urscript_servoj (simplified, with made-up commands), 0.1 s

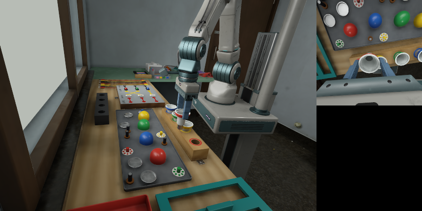R joints -36 17 9 122 -4 41 43, 351 279 154, 0 -1 -100, 9 -100 1, 57. Torso joints 497. Camera 525 828 408, -13 -91 -39, -99 11 8
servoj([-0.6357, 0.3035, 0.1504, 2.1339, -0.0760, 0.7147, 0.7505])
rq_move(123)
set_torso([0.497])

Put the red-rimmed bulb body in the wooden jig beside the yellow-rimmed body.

servoj([-0.7353, 0.3158, 0.1731, 2.1525, -0.0857, 0.6863, 0.8795])
rq_move(135)
